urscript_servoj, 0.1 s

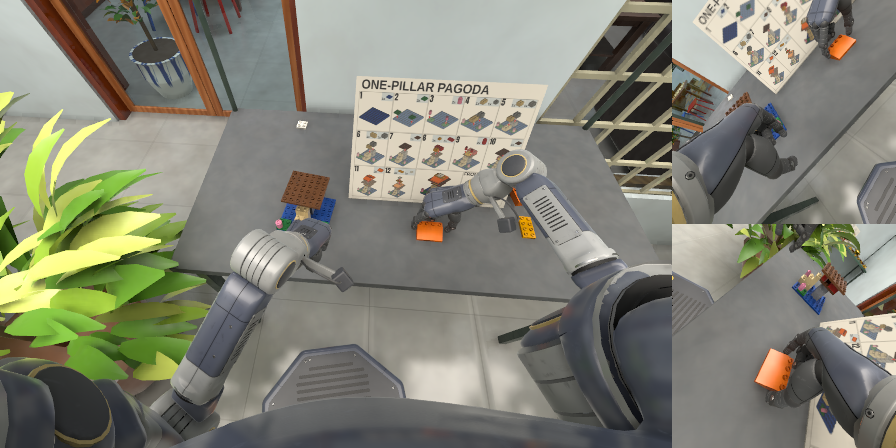R joints 75 51 -85 81 87 -78 -78, 428 -289 24, 0 0 -100, 21 98 0, 46, tips 15 4 125, 15 86 125, 6 44 74, -10 40 66, -21 39 60. L joints 38 3 -79 121 -4 -85 12, 352 -1 87, 0 0 -100, -88 48 0, 21, tips 15 -22 125, 15 -72 126, 6 -43 74, -10 -40 66, -22 -39 59. Torso joints 539. Base. Camera 100 -9 644, 51 -6 -86, -12 -99 0
servoj([1.3173, 0.8964, -1.4911, 1.4143, 1.5175, -1.3655, -1.3548]) # right
rq_move(133) # right
set_thumb([0.015, 0.004, 0.125]) # right
set_index([0.015, 0.086, 0.125]) # right
set_middle([0.006, 0.044, 0.074]) # right
set_ring([-0.010, 0.040, 0.066]) # right
set_little([-0.021, 0.039, 0.060]) # right
servoj([0.6702, 0.0607, -1.3767, 2.1157, -0.0732, -1.4912, 0.2029]) # left
rq_move(199) # left
set_thumb([0.015, -0.022, 0.125]) # left
set_index([0.015, -0.072, 0.126]) # left
set_middle([0.006, -0.043, 0.074]) # left
set_ring([-0.010, -0.040, 0.066]) # left
set_little([-0.022, -0.039, 0.059]) # left
set_torso([0.539])
set_base([0.000, 0.000, 0.0000])

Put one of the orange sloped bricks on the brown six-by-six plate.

servoj([1.3171, 0.8896, -1.4941, 1.4074, 1.5119, -1.3602, -1.3628]) # right
rq_move(149) # right
set_thumb([0.015, 0.008, 0.125]) # right
set_index([0.015, 0.080, 0.125]) # right
set_middle([0.006, 0.044, 0.075]) # right
set_little([-0.021, 0.039, 0.059]) # right
rq_move(198) # left
set_little([-0.021, -0.039, 0.060]) # left
set_base([0.000, 0.000, 0.0002])
